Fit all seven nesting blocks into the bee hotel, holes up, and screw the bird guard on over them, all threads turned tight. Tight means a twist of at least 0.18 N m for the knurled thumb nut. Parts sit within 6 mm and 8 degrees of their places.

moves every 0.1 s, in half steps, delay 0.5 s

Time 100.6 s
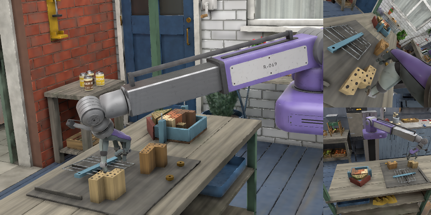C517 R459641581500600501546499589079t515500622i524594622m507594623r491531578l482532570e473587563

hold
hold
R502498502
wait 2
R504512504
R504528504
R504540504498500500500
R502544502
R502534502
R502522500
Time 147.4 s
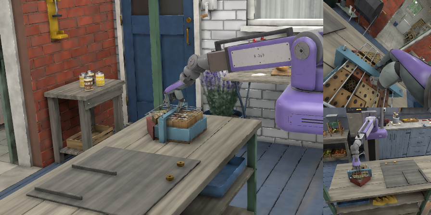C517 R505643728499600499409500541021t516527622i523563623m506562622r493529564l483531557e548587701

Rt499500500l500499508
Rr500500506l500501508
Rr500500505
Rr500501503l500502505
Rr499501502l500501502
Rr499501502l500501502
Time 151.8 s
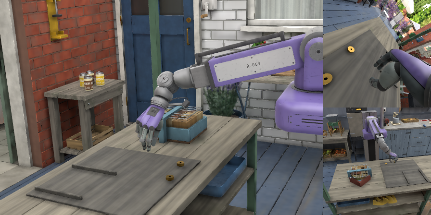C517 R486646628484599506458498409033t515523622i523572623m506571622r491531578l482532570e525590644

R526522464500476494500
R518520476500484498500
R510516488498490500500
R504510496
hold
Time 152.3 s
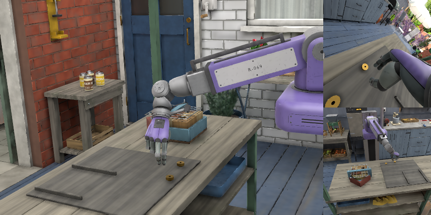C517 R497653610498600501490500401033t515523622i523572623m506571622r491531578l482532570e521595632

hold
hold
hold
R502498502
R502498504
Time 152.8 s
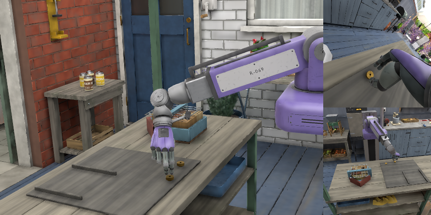C517 R500657605500600500500500400033t515523622i523572623m506571622r491531578l482532570e520599630

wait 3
R502500502t500499500i500501500m500502500
R502506502
R502510502
R502512502
R502510502
R502510502
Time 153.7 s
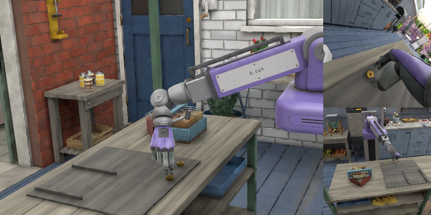C517 R500657606500600500500500400034t515523622i523572623m506572622r491531578l482532570e520599630

R502510502
R502512502
R502510502
R502510500
R502510500
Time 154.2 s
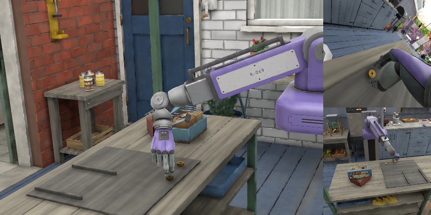C517 R500660606500600500500500400036t515522622i523573623m506573623r491531578l482532570e520601630

R502508500
R502506502
R500504502
R500504502
R502504500
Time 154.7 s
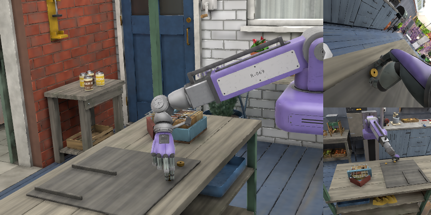C517 R500663606500600500500500400036t515522622i523573623m506573623r491531578l482532570e520604630

R502504500
R502504502
R500504502
R502498500
hold
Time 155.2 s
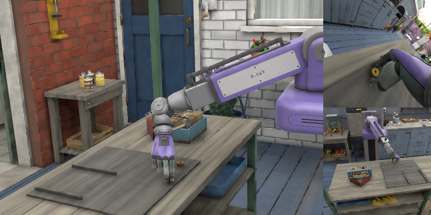C517 R500665606500600500500500400036t515522622i523573623m506573623r491531578l482532570e520605630

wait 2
R500498502
hold
Rt500503500i500498500m500498500
Rt500505500i500495500m500496500
hold
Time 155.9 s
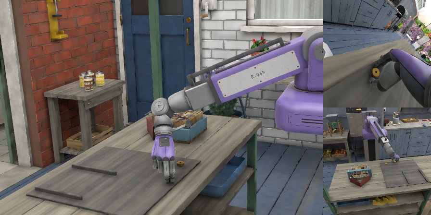C517 R500665606500600500500500400036t515522622i523573623m506573622r491531578l482532570e520605630

Rt500504500i500495500m500496500
Rt500504500i500495500m500496500
Ri500495500m500496500
Rt500504500i500495499m500496500
R502500502t500499500i500499500m500496500
Rm500496500
Rt501505499i500497500m500499500r500500499
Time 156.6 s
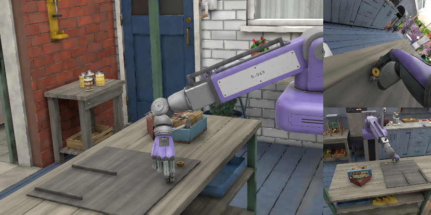C517 R500665606500600500500500400025t515528622i523567623m506568622r491531578l482532570e520605630

Rt501512497i499494499m500498499r500499496l501499498
Rt501513497m500497498l502499496
R502492500i499495499m500496498r501499496
R502476500t502512496i499494499m500495498r501499496l502500496
R496456512500498500500r500499496l501499496
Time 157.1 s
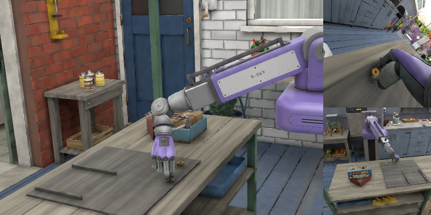C517 R500665606500600500500500400021t515528622i524565623m506563623r491531578l482532570e520605630

R486442538500496500500t502512496r500499496l501499496
R477438564500494500500i499493498r500499496l501499496
R471444586500492500500t502513496r500499496l501500497
R471452598500492498500r500499496l500500497
R471458606500492498500m499494498r500499496
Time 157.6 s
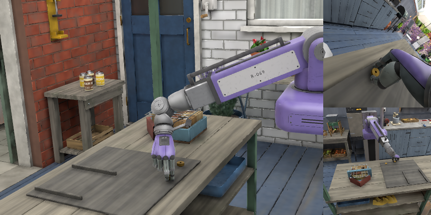C517 R500662606500600500500500400019t515530622i524564623m506564623r492530573l483531565e520602631

R477462606502492500500r500500496l500501498
R481464606502492500500
R485464610502492500500
R489466612500492500500r500501497
R493466610500492500500
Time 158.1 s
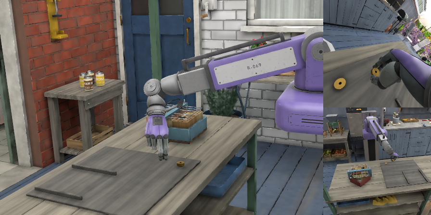C517 R494648624500600500506500400019t515530622i524564623m506564623r492528568l484530559e511591648

R497468612502490500500
R501468612502490500500
R505470612502492498500
R509470612502494498500
R513474610500492500500
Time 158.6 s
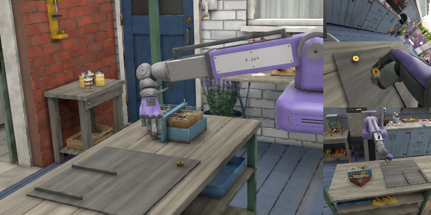C517 R489640651500600499513500401018t515530622i524564623m505563622r492529565l483531556e504585670

R517476608502492502500
R521480602504494504500
R521490590506498504500
R519506570506498502500
R514516546504498500500
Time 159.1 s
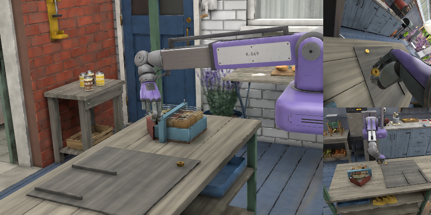C517 R489632679500600500519500402018t515530622i524564623m505563622r492529564l483531556e501579694

R506520522
R502518506500498498500
hold
hold
R502498500
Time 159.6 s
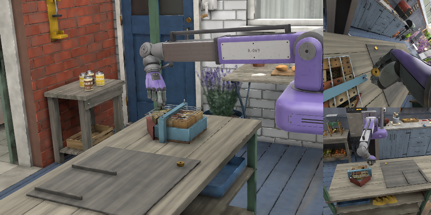C517 R493631701498600502523503403018t515530622i524564623m505563622r492529564l483531556e504578711

hold
R502498500
hold
hold
R502496498
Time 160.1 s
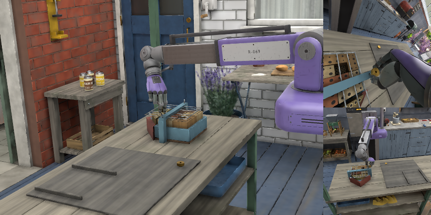C517 R494634703499600502524503403018t515530622i524564623m505563622r492529564l483531556e503580712

hold
R502498498
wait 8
R502500500498500502500
R500506500494500502500
R500508500
R500510500
R502508500
R502510500
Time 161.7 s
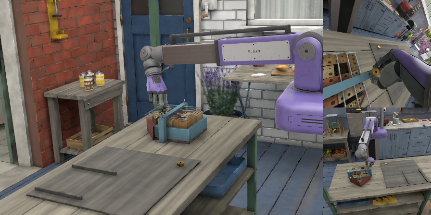C517 R494634702498600502524502403018t515530622i524564623m505563622r492529564l483531556e504580712

R502508500
R502506500
R502504500
R502504498
R502504498
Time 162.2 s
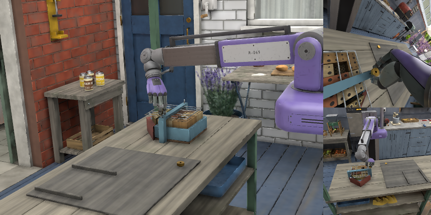C517 R493636703498600500524500403018t515530622i524564623m505563622r492529564l483531556e503583713

R502502500
R502502500
R502502500
hold
hold
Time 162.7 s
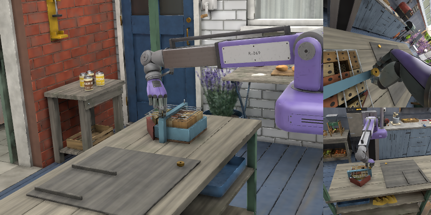C517 R493638702498600500524500403018t515530622i524564623m505563622r492529564l483531556e503584713

R502500498500514500500
R502500498500530500500
R502500498500554500500
R502500498500576500500
R502500498500598500500
R502500498500614502500
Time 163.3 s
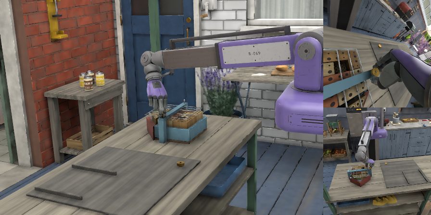C517 R493639702498600500522500402018t515530622i524564623m505563622r492529564l483531556e504585713

R502500498500622502500
R502500498500624502500
R502500498500622502500
R502500498502624502500
R502500498502626500500
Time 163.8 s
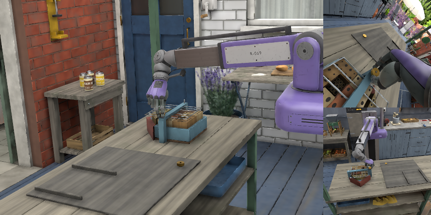C517 R493639703499600501455501411018t514530622i524563623m505563622r492529564l483531556e521585711

R502500498502622500500
R502500498502614502500
R500500498502608502500
R500500498502604502500
R500500498502606500500i498492498m501493497
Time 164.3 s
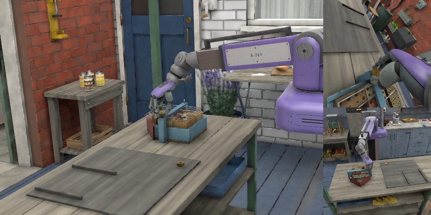C517 R494639702501600501400501495018t513530622i524563623m505563622r492529564l483531556e539584690

R500500498502608500500
R500500498502616498500
R500500500502622498500
R500500500502624498500
R500500500502624498500
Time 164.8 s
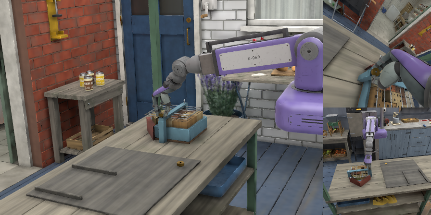C517 R494639702501600500436501577018t514531621i524564623m506564623r492529564l483531556e534584670

R500500500500626498500
R500500500500624498500
R500500500500622498500
R500500500498616498500
R500500500498600498500
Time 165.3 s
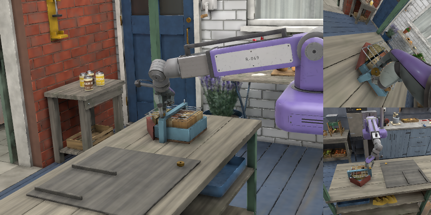C517 R494639702501600499532501595018t514531622i523564623m507564622r492529564l483531556e510584665

R500500500498572498500
R502500500498540498500
hold
hold
Rt503510497i499492499m500495498
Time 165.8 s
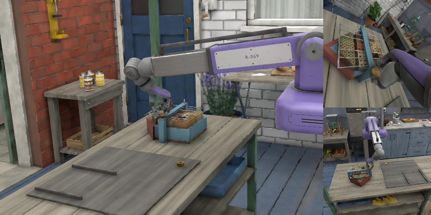C517 R493639702500600499597501525018t515531622i523565623m507564622r492529564l483531556e490585681

R500498500500498500500t501504499i500497499m500498499r500500499
R500496500500494500500t499500500i500500499m500501500r500500499
R502492500500486500500t500499500i500501500r499500500
R502492500500468500500t500499500r499500500
R502494500500446500500t500499500i499501500m500501500r500500499
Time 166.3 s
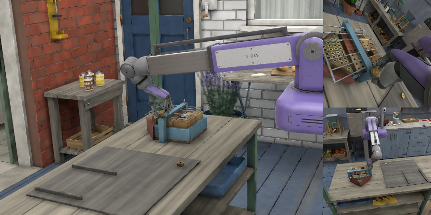C517 R493639702500600498600500508018t515531622i523564623m507564622r492529564l483531556e488585686

R502498500500418500500t500498500i499502500m500502500r500500499
R502498500502398502500t500495500i500505499m500505500r500500502l500500502
R502498498502388502500i500505499m500505500r500501505l499500505
R502498498502382502500i500503500r500501505l499500507
R504498498502384500500l500501509
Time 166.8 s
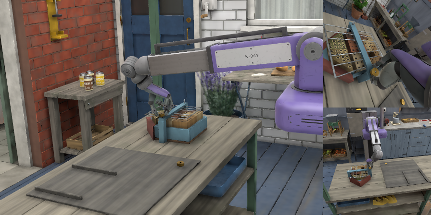C517 R493638702501600498596500529023t515529622i524567623m507566623r492529565l483531556e490584681

R504498498502382502500r499500503l500501505
R504498500500382502500r499501503
R504498500500382502500r499501503l500501502
R502498500500386504500r500501503l500501502
R502496500500388504500r500501503l500501502
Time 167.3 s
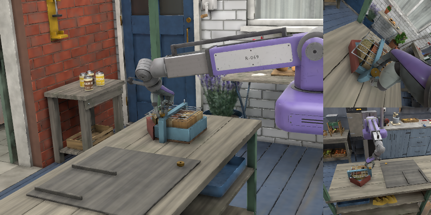C517 R493638702502600499534500594033t515524622i523572623m507572623r492530570l482531564e509584665

R502496502500394504500r500501503
R502498504500396504500l501500501
R502498504498394504500r500500502l501500503
R502498502498390502500
R502498502498384502500l500500501
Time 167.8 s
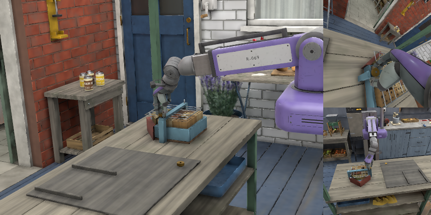C517 R493638702502600500439501579033t515524622i523572623m507572623r492531575l481533567e533583669

R500498502496382502500l500500501
R500496502496382502500
R500496500496382500500
R500498500496382500500
R502498500496382498500
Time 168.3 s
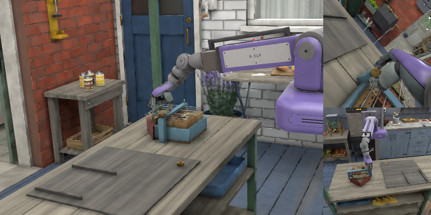C517 R494638702501600502400501499033t515524622i523572623m507572623r491532579l482533570e539583689

R502498502498384498500
R502498500498384498500
R500500500498392498500
R500504500498410498500
R502504500498438498500
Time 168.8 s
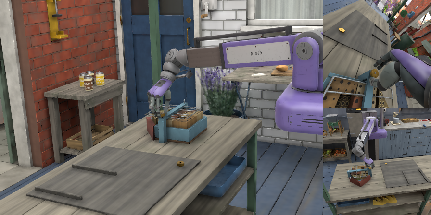C517 R493638702499600501439500420033t515524622i523572623m507572623r491532579l482532570e528584707

R502500500498468498500
hold
hold
hold
R502498500500500500500t500502500i500496500m500499500
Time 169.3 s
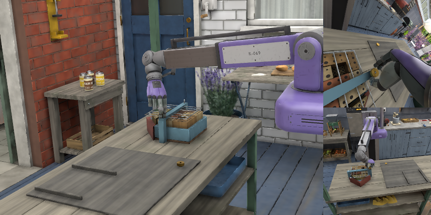C517 R493639702499600500526500404033t515524622i523572623m507572623r491532579l482533570e502585712

Rt500505500i500493500m500496500
Ri500493500
Rt500504500i500493499m500496500
Rt500499500i500493499m500496500
Ri500499500m500496500
Rm500496500
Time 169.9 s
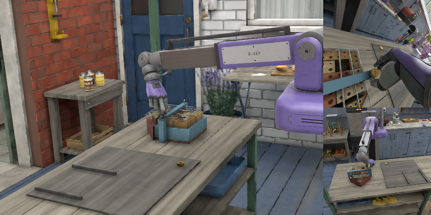C517 R493639702500600500531500405030t515525622i523569623m507571623r491532579l482532570e501585712

Rm500496500
Rm500495500
Rt501505499i500496499m499499499r500500499
Rt501510497i500494499m499497498r500499496l501499498
Rt501515496i499492498m499494497l501499496
R502498500500502500500t501511497m500495498r500499496l502499496
R502498500500514500500t501508498i499494499m500496499r500499496l502499496
